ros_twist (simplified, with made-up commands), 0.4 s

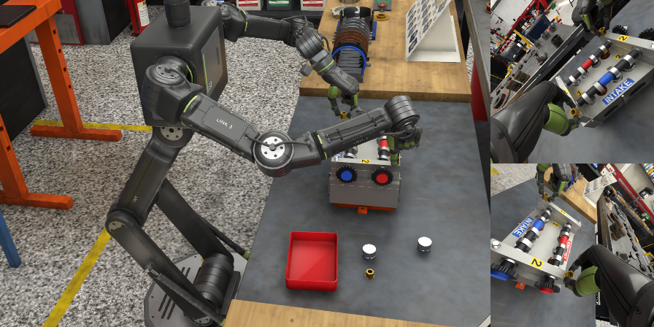R 599 -110 166, 0 1 -100, 15 99 1, 3, tips 18 35 124, 15 62 125, 6 44 63, -10 41 57, -22 41 52. L 448 107 167, 0 1 -100, -99 15 1, 9, tips 14 -30 124, 16 -64 125, 7 -44 65, -10 -41 58, -22 -40 52. Base. Camera 559 -1371 1026, -23 79 -57, 97 22 -7

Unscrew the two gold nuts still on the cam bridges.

right_twist: {linear: {x: -0.001, y: 0.005, z: 0.002}, angular: {x: -0.01, y: 0.01, z: 0.61}}
right_gripper: {position: 0.007}
right_thumb: {thumb_x: 0.001, thumb_y: -0.032, thumb_z: 0.008}
right_index: {index_x: -0.005, index_y: 0.034, index_z: 0.008}
right_middle: {middle_x: 0.000, middle_y: -0.002, middle_z: 0.004}
right_ring: {ring_x: 0.000, ring_y: 0.000, ring_z: 0.000}
right_little: {little_x: -0.001, little_y: -0.003, little_z: 0.003}
left_twist: {linear: {x: 0.001, y: 0.006, z: 0.001}, angular: {x: -0.01, y: -0.01, z: -1.70}}
left_gripper: {position: 0.014}
left_thumb: {thumb_x: 0.002, thumb_y: 0.005, thumb_z: 0.003}
left_index: {index_x: 0.000, index_y: 0.000, index_z: 0.000}
left_middle: {middle_x: -0.002, middle_y: 0.000, middle_z: 0.015}
left_ring: {ring_x: 0.000, ring_y: 0.003, ring_z: 0.016}
left_little: {little_x: -0.001, little_y: 0.000, little_z: 0.007}
cmd_vel: {linear: {x: 0.000, y: 0.000}, angular: {z: -0.002}}
